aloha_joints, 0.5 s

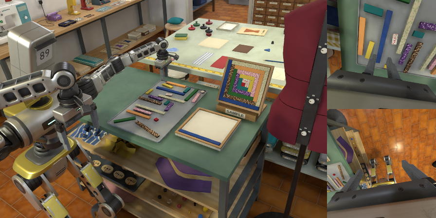R joints 150 17 -120 79 -34 98 -131, 394 -86 369, 0 0 -100, 0 -100 0, 110. L joints 104 110 -85 56 76 -102 -55, 111 752 105, 0 0 -100, 2 -100 0, 29. Torso joints 322. Base. Camera 1042 -502 927, -50 66 -56, 82 56 -8
[1.816, 1.924, -1.486, 0.984, 1.319, -1.785, -0.956, 0.27, 2.624, 0.300, -2.096, 1.374, -0.597, 1.708, -2.278, 1.00, 0.322, 0.000, 0.000, 0.000]

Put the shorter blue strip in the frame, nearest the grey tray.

[1.868, 1.860, -1.845, 0.907, 1.496, -1.529, -0.924, 0.27, 2.624, 0.300, -2.096, 1.375, -0.597, 1.708, -2.278, 1.00, 0.322, 0.000, 0.000, 0.000]
